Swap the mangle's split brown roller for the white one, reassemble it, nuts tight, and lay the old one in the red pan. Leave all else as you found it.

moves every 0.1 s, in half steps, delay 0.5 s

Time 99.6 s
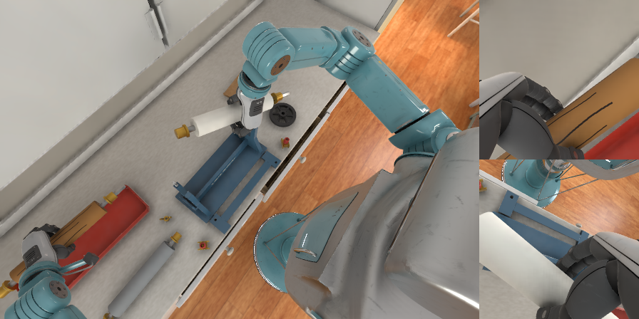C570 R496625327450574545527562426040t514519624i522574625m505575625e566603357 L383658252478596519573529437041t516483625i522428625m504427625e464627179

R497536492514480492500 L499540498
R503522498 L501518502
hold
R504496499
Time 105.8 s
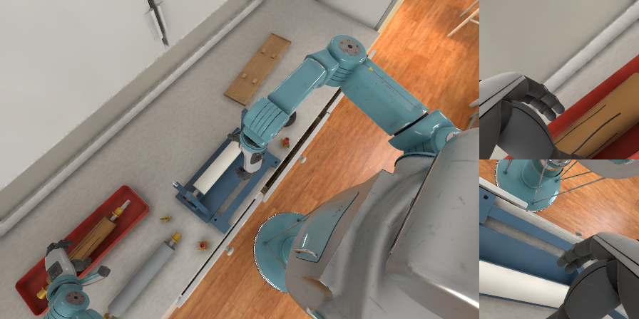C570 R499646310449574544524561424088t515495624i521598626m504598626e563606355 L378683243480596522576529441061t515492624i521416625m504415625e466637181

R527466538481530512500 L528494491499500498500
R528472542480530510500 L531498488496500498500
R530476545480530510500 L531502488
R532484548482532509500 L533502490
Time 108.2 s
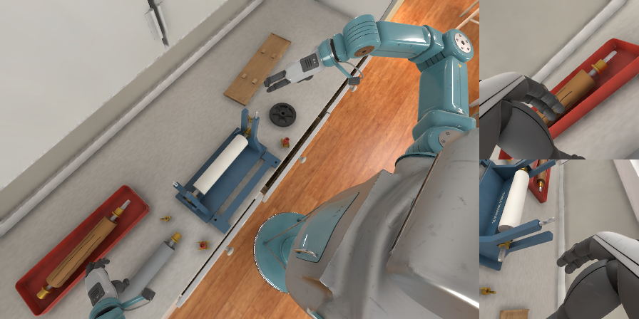C570 R535637362477591534407490466088t515495624i521598626m504598626e636613366 L413677229485598513577520439063t515492624i521415625m504415625e479620150

R508566519486536498500 L528504491
R508566519486536498500 L524508492
R508566519483534498500 L519510492497500500500
R508566519483534498500 L514512495
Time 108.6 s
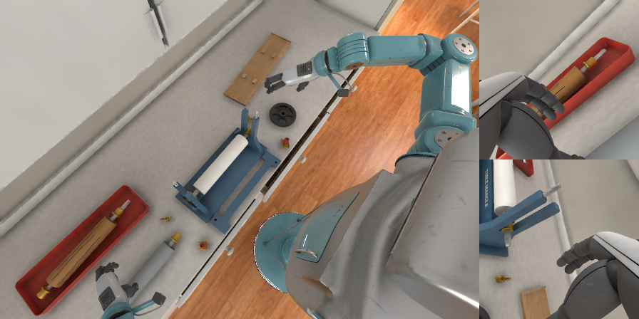C570 R537650366486595528401488492088t515495624i521598626m504598626e639615365 L420677227487598512577518439063t515492624i521415625m504415625e482616146

R508566519486534498500 L509514498499500498500
R506566518486534498500e485514504 L503518500499500498500
R507564515486536498500 L501522502
R504564512484536499500 L498520501499500498500
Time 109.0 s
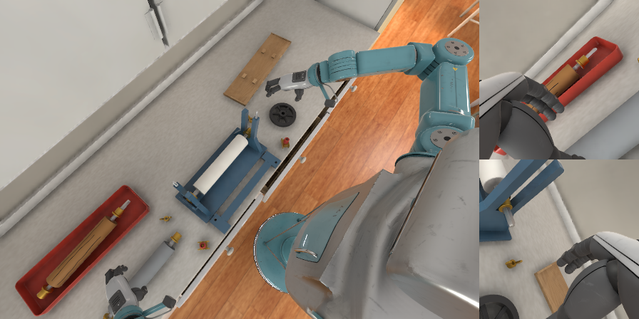C570 R539664370493598520402489518088t515495624i521598626m504598626e639618364 L426678225488599511577517439063t515492624i521415625m504415625e484612144

R503562508486532498500 L497518502
R500540503492520499500 L498512501
R500516500497508500500 L500508500
L500502500
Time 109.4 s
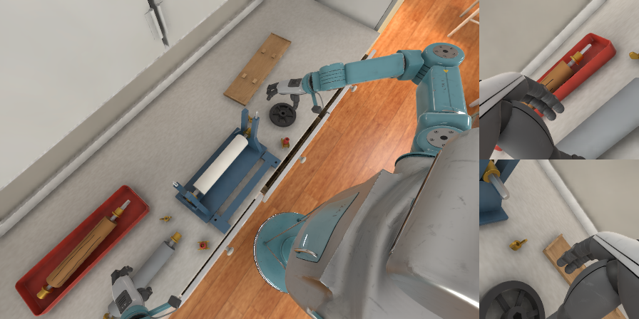C570 R541678374498600509410494543088t515495624i521598626m504598626e637621365 L428681224488599510577515439063t515492624i521415625m504415625e484612144

hold
hold
hold
hold
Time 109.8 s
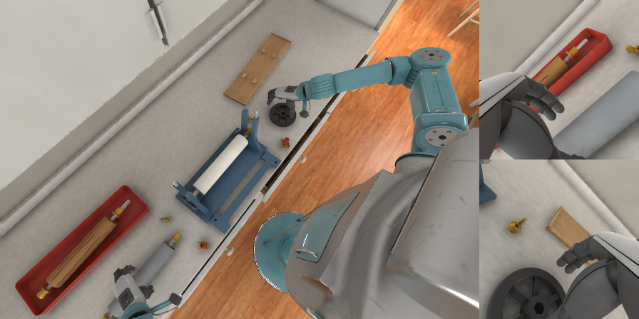C570 R542689375500600500421500562088t515495624i521598626m504598626e633626366 L428685225489599509578514439063t515492624i521415625m504415625e484615145

R500506500 L498512501
R500514500 L497524502
R500518500500502500500 L497530502
R498518501 L497528502
R500516500 L497526502
R500514500t500503500i500498500m500498500 L497522502t500496500i500503500m500503500
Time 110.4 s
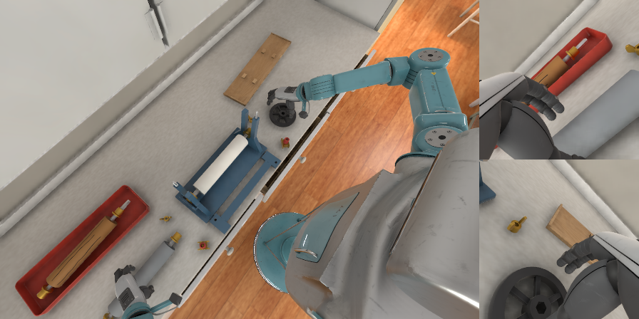C570 R542690375500600500422500562088t515495624i521598626m504598626e633626366 L427685225489599509578514439063t515492624i521415625m504415625e483615145

R500510500t500505500i500496500m500495500 L498516501t500494500i500505500m500505500
Ri500496500 Li500505500m500505500
R500502500t500504500i500496500m500495500 L500502500t500495500i500505500m500505500
Rt500504500i500496500m500495500 Lt500496500i500505500m500505500
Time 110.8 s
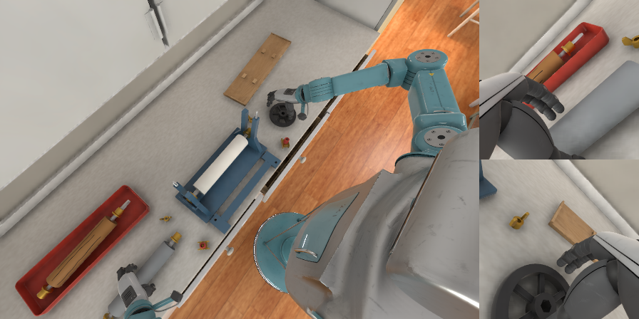C570 R542693375500600500422500563088t515495624i521598626m504598626e632627366 L427690225489599509578514438063t515492624i521415625m504414625e482618146

Rt500504500i500496500m500495500 Lt500496500i500505500m500505500
Rt500504500i500496500m500495500 Lt500496500i500505500m500505500
Rt500504500i500496500m500495500 Lt500496500i500499500m500501500
Rt500504500i500501500m500500499 Lt499500500i500501500m500501500
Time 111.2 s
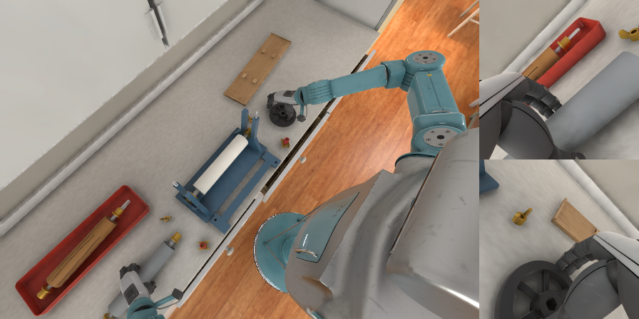C570 R542695375500600500422500563080t515500625i521594626m504594625e632628365 L426694225489599509578514438054t515488624i521419625m504419625e482620147

Rt500504500m500501500 Lt500488498i500509498m500505498
Rt500511500i500493500m500496500 Lt502476494i499517496m500510497
R500496500t501523498i499483499m500490499 L500498500t503468491i499521495m500512496
R500492500t502533495i499477498m500487498 L500494500m500511497
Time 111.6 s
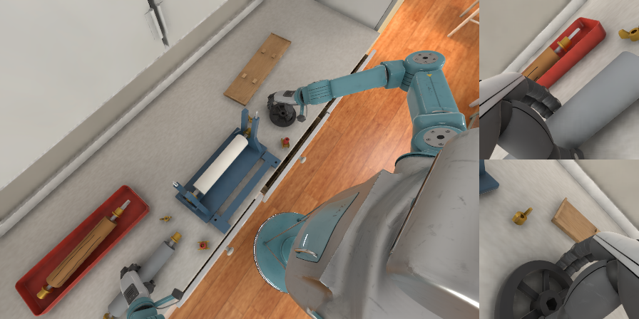C570 R542695375500600500422500563070t515504625i521590626m504589626e632628365 L426694225489599509578514438045t516483624i521424625m504424626e482620147

R500490500 L500490500t503468491i499521495m500513497
Rt502534494i499477498m501486498 L500488500m500512497
R500494500
hold
hold
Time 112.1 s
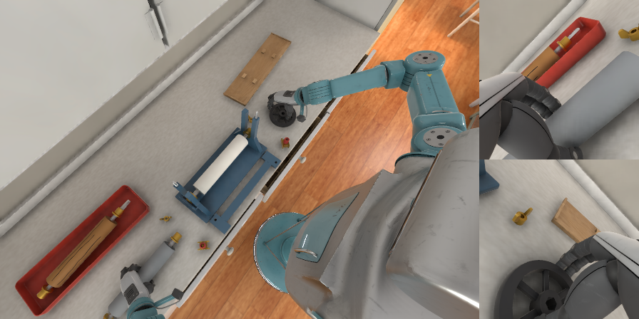C570 R542695375500600500422500563065t515508625i521588625m504587625e632628365 L426694225489599509578514438041t515481624i521426625m504425625e482620147

R500496500
hold
L500494500
R502488499e503496498 L500484500e502490499
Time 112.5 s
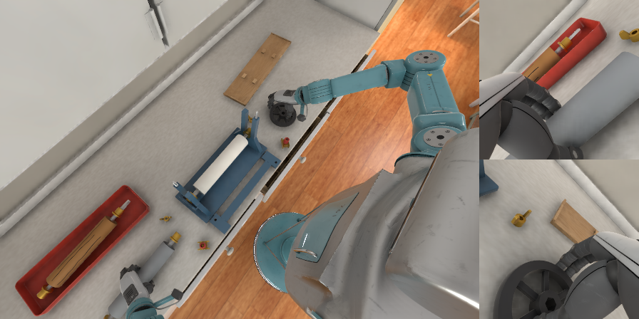C570 R542694375500600500422500563063t515508625i521587625m504586625e632628365 L426693225489599509578514439040t515482624i520426625m504426625e482620147

R502472499e507490492 L502468499e503478498
R503456500e507482489 L502452499e506466495
R503446500e509478488 L503438498e508460494
R502446499e507476489 L502438499e506460495
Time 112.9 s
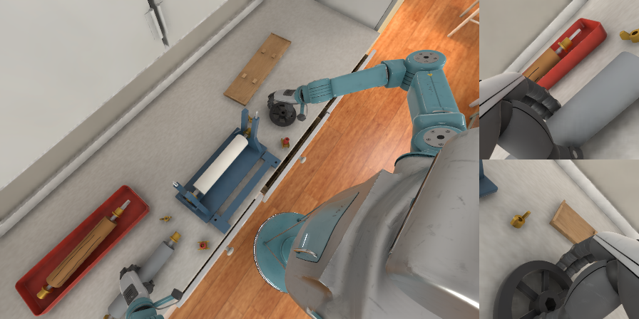C570 R542694375500600500422500563063t516508625i521587625m504586625e632627365 L426693225489599509578514439040t515482624i520426625m504426625e482620147

R500454500e503476490 L501448502e506464498
R500458500e503476490 L501454502e504466499
R500456500e503476490 L500454500e504466499
R502458499e501480489 L502456499t502467490i500520495e506470498
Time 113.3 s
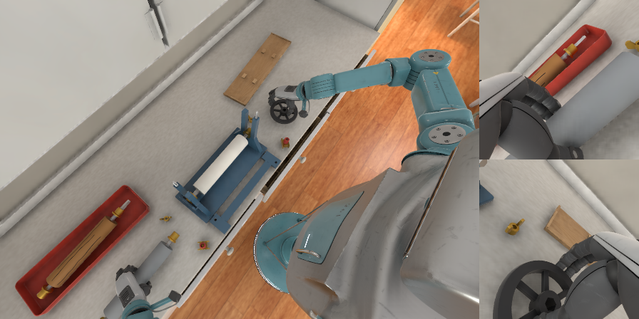C570 R542687375500600500422500563063t516508625i521587625m504586625e633625364 L426686225489599509578514439040t515482624i520426625m504426625e483616146

R502468499e500486487 L502466499e506476501
Re500498487
R500496500
hold
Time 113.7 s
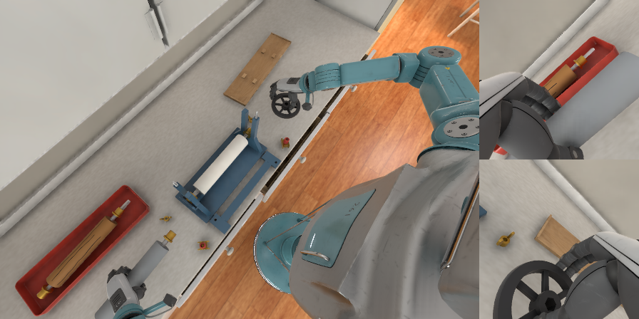C570 R542677375500600500422500563063t516508625i521587625m504586625e634620362 L426676225489599509578514438040t515482624i520426625m504426625e484608146

hold
hold
hold
R495500496487506503500 L506448508
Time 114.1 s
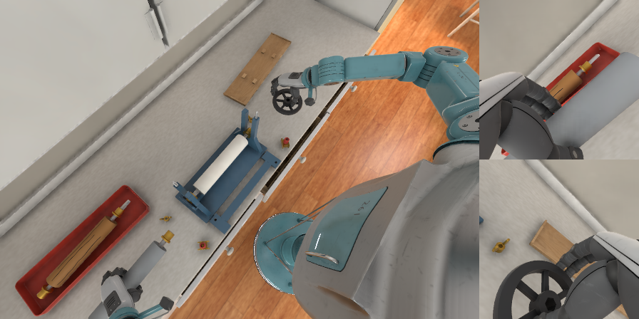C570 R542672375500600500422500563063t516508625i521587625m504586625e634618359 L426671225489599509578514439040t515481624i521426625m504426625e485603146

R488502494472512507500 L511404517
R484502492466514509500 L513380520
R484504492468514507500t501534494 L518384519
R484504492468514507500 L517390522
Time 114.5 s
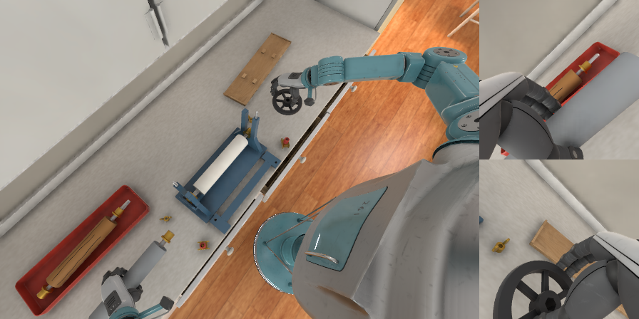C570 R542672375500600500422500563063t516508625i521587625m504586625e634618359 L426671225489599509578514438040t515481624i521426625m504426625e485604146

R484504492466514509500 L521398527
R485506491466514509500 L525410536501500502500
R485506491468516507500 L532422544
R485506491468516507500 L539438553
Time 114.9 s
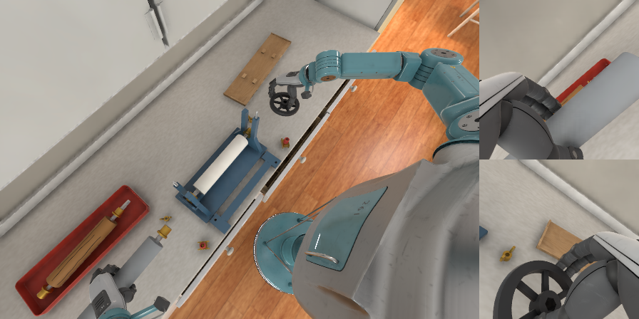C570 R539673373495598482427509568063t516508625i521587625m504586625e633619359 L428653229489599509578514439040t515481624i521426625m504426625e485598145

R485506491468514507500 L544450562
R485508491468514507500 L552466573
R485506491466514509500 L558478581
R485506491466516509500 L562488589
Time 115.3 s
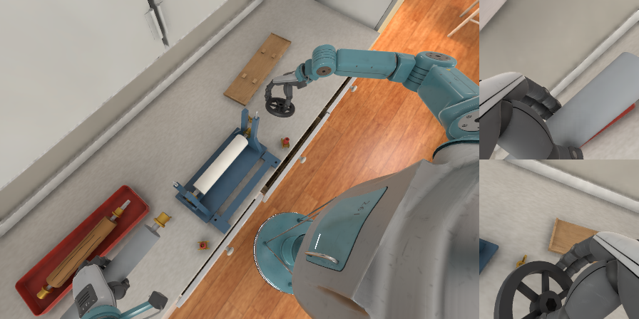C570 R535674371486591460433522571063t514508625i521587626m504586625e631621359 L433634235488599510578515439040t515481624i521426625m504426625e483597146

R485508491468516507500 L564492592501500502500
R485508491468514507500 L565494594
R486508488468514507500 L567494592
R486508488468514507500 L567496592
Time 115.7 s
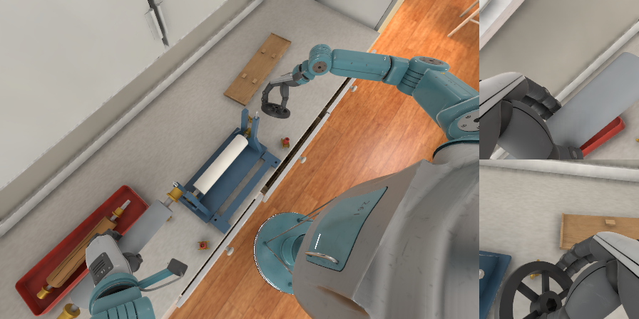C570 R531676368477578442440535572063t514508625i521587626m504586625e628624358 L443625249488599510578515439040t515481624i521426625m504426625e476607159

R486510488468514507500t504534494 L566496591
R486510488466516509500 L564496592501502502500
R484508489466516509500 L564496592e514496609
R485508487468514507500 L567496592e520490606
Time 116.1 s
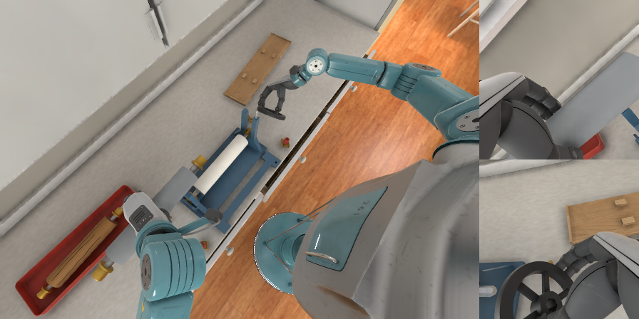C570 R527677365466560428445549567063t514508625i521587626m504586625e626628356 L456624268488599510578516439040t515481624i521426625m504426625e469615181

R485506487468514507500 L566494591e527488603
R486508485466514506500 L563498588e534492595
R488508484468516507500t505534494m500486498 L556506578e529484576
R489506483468516507500 L538524552e514486537
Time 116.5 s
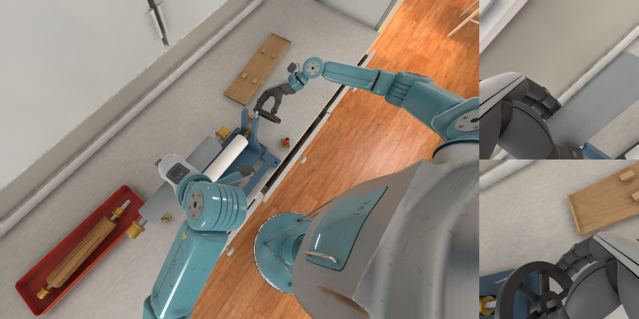C570 R524678362454539420448561560063t514508625i521587626m504586625e624633354 L469625288487599510577516439040t515481624i521426625m504426625e468617206

R491504482468514507500 L517538522503500500500e505502506
R492500486481508505500 L505530504e501512494
R495500491 L502512499e499508496
L500498500e499500498
